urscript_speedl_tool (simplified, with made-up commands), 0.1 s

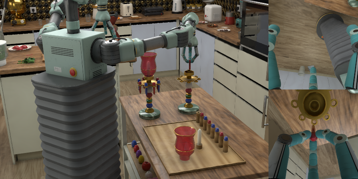R 310 582 2062, 0 100 0, -77 0 64, 13, tips 0 -14 146, 13 7 146, -14 8 146. L -202 434 2174, 0 100 0, 83 0 -55, 142, tips 0 82 147, 71 -41 147, -71 -41 147. Base. Camera 883, -1 34 94, 100 4 0

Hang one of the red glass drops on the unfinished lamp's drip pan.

right: speedl(in_tool([0.001, -0.002, 0.007, 0.00, 0.00, 0.00]), a=5)
right: rq_move(255)
right: set_thumb([0.000, 0.000, 0.000])
right: set_index([0.000, 0.000, 0.000])
right: set_middle([0.000, 0.000, 0.000])
left: speedl(in_tool([0.000, 0.000, 0.000, 0.00, 0.00, 0.00]), a=5)
left: rq_move(0)
left: set_thumb([0.000, 0.000, 0.000])
left: set_index([0.000, 0.000, 0.000])
left: set_middle([0.000, 0.000, 0.000])
set_base([0.000, 0.000, 0.00])
